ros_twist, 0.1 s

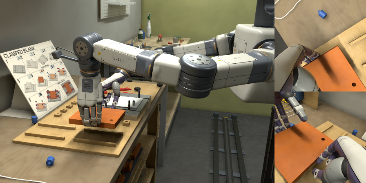R 617 123 100, -9 49 -87, 97 23 3, 3, tips 15 34 124, 15 60 126, 6 44 74, -10 40 66, -21 39 60. L 663 240 140, -8 -69 -72, -9 -71 69, 96, tips 15 11 123, 21 -104 125, 4 -105 125, -12 -104 122, -28 -103 103. Base. Camera 493 1222 494, 2 -96 -29, -100 -3 3

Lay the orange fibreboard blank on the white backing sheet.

right_twist: {linear: {x: -0.010, y: -0.056, z: 0.002}, angular: {x: 0.00, y: 0.00, z: 0.00}}
right_gripper: {position: 0.006}
right_thumb: {thumb_x: 0.000, thumb_y: 0.000, thumb_z: 0.000}
right_index: {index_x: 0.000, index_y: 0.000, index_z: 0.000}
right_middle: {middle_x: 0.000, middle_y: 0.000, middle_z: 0.000}
right_ring: {ring_x: 0.000, ring_y: 0.000, ring_z: 0.000}
right_little: {little_x: 0.000, little_y: 0.000, little_z: 0.000}
left_twist: {linear: {x: -0.008, y: -0.054, z: 0.000}, angular: {x: 0.00, y: 0.00, z: 0.00}}
left_gripper: {position: 0.086}
left_thumb: {thumb_x: 0.000, thumb_y: 0.000, thumb_z: 0.000}
left_index: {index_x: 0.000, index_y: 0.000, index_z: 0.000}
left_middle: {middle_x: 0.000, middle_y: 0.000, middle_z: 0.000}
left_ring: {ring_x: -0.012, ring_y: 0.003, ring_z: -0.002}
left_little: {little_x: 0.000, little_y: 0.000, little_z: 0.000}
cmd_vel: {linear: {x: 0.000, y: 0.000}, angular: {z: 0.00}}
